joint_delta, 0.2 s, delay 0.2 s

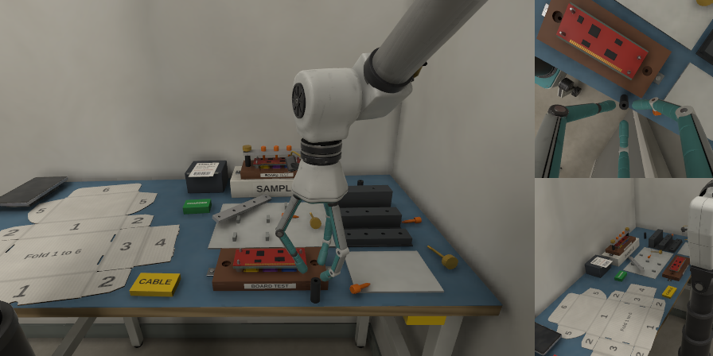R joints 56 103 -99 118 -106 50 -74, 206 -465 74, 0 0 -100, 8 -100 0, 30, tips 0 -21 200, 19 11 200, -18 11 199. Torso joints 530. Base. Camera -218 -435 435, 91 11 -41, 10 -99 -4

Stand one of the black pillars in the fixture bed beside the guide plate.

R481460476466475460523499t500500500i500500500m500500500 B500500500
